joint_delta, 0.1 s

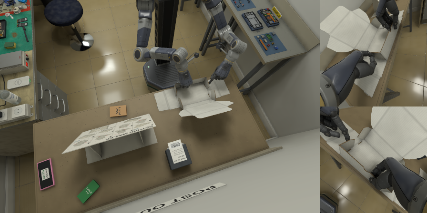R joints 19 54 -49 86 36 -93 30, 549 -74 50, -20 8 -98, 97 19 -18, 0, tips 16 39 123, 20 52 124, 5 50 125, -13 46 121, -27 50 110. L joints 31 50 -43 83 56 -85 -20, 561 132 46, -5 -8 -100, -71 71 -2, 0, tips 33 -78 94, 29 -108 122, 5 -41 64, -10 -37 58, -22 -38 54. Torso joints 529. Base. Camera 986 -416 983, -33 13 -94, 29 96 3

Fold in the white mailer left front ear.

R501492496496497505499500t497532483i500482491m500489494r501497498l500500500 L441549489464515464511500i500498499m500500500r500500500l500500500 B500500500
